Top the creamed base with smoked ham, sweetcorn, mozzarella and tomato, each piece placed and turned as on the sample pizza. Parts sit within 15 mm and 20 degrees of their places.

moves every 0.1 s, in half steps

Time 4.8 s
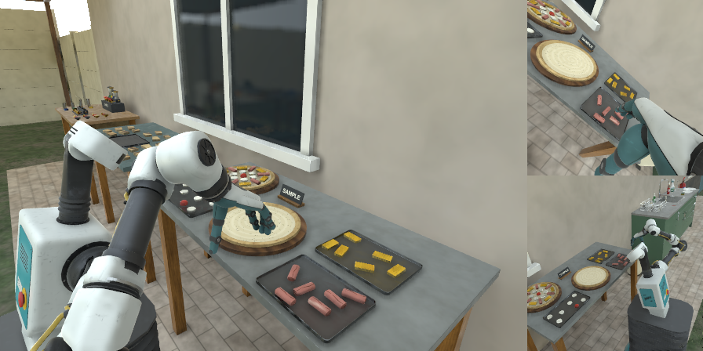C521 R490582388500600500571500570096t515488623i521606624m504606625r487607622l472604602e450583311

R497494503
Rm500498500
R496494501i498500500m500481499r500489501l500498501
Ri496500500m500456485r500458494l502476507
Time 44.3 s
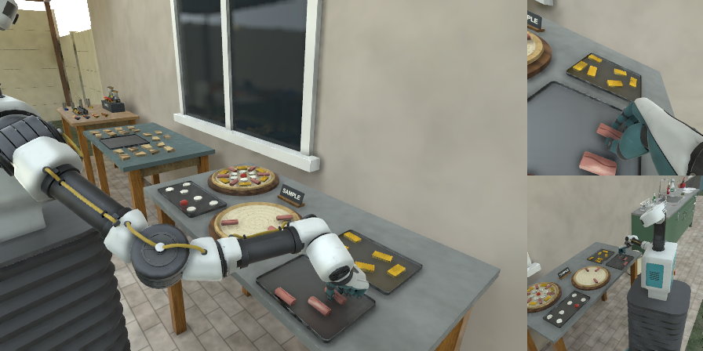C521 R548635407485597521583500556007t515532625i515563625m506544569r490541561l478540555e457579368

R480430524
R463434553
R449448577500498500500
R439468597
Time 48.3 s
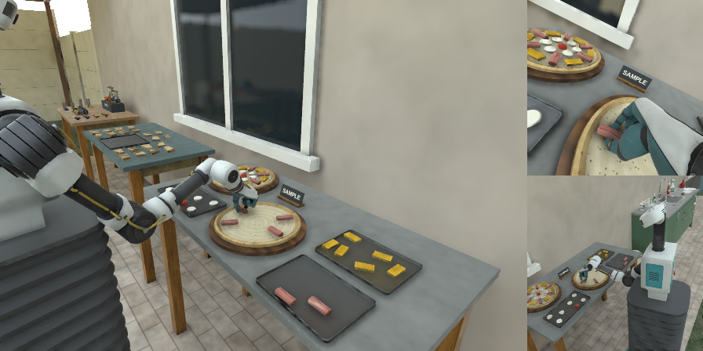C521 R482632518484597520578500563007t515531624i515563625m506544569r490541561l478540555e413604440

R498492500t500496500i500505500
R499474498t500492500i500508500m500500501r500500501l500500501
R502456492498500500500t500494500i500505500m500500502r500500502l500500502
R514448466495500497500m500499503
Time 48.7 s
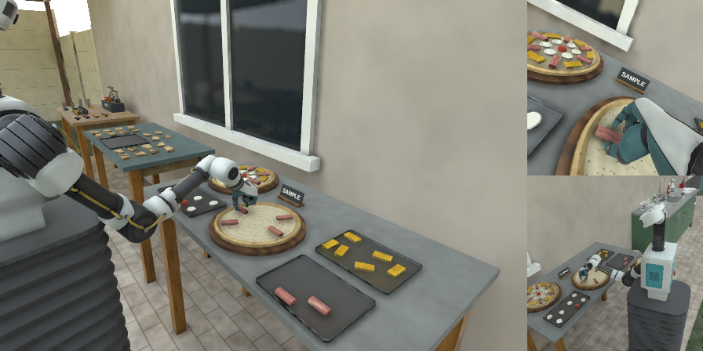C521 R482628517484597520578500563018t515524625i515570626m506544570r490541562l478540556e413603441

R527452436491500494500t500498500i500501500m500499503r500500502l500500502
R540466409490500491500m500500502r500500502
R546480400488500489500m500501502r500500502
R547490394486500489500
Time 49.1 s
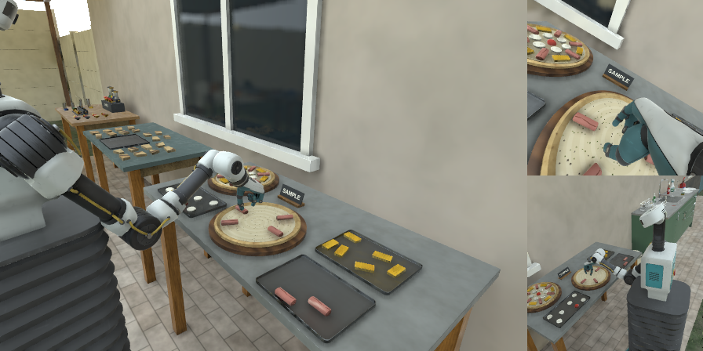C521 R490622501489599514578500563020t515523625i515571626m506543573r490541565l478540558e419606433

R547494396486500489500r500499501l501499501
R547496396486500489500
R547496396486500489500
R547496396486500489500l500500501
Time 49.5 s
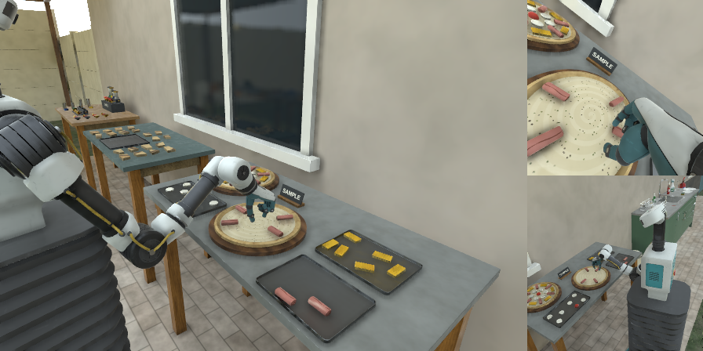C521 R500622480497600504578500563020t515523625i515571626m506544574r490540566l479539559e427609418

R547496396486500489500
R547496396486500489500
R547496396486500491500
R549496396486500491500
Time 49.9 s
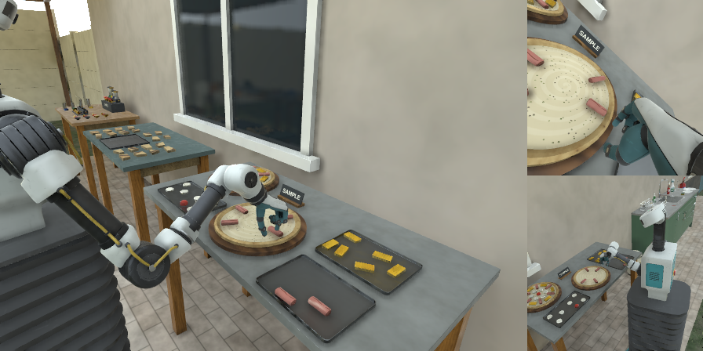C521 R510622459504600495578500563020t515523625i515571626m506544574r490540566l479539560e435608399

R549498396486500489500
R547498396486500489500
R547496394486500489500
R547496396486500489500
